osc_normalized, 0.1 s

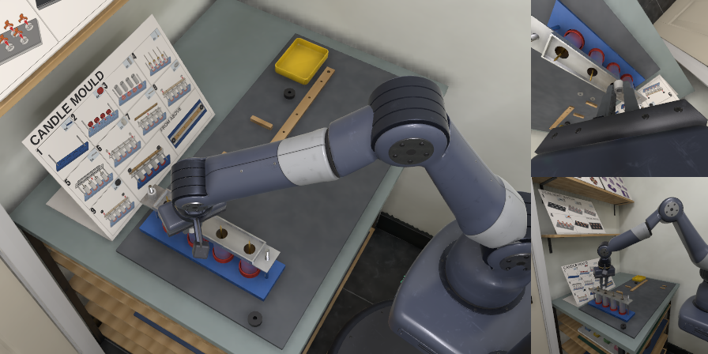R 543 291 188, 24 -10 -97, 39 92 0, 16. Base. Camera 102 642 1166, 34 -44 -83, -79 -62 1

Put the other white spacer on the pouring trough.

[-0.104, -0.049, 0.028, 0.001, -0.004, 0.105, 0.80, 0.000, 0.000, 0.000]
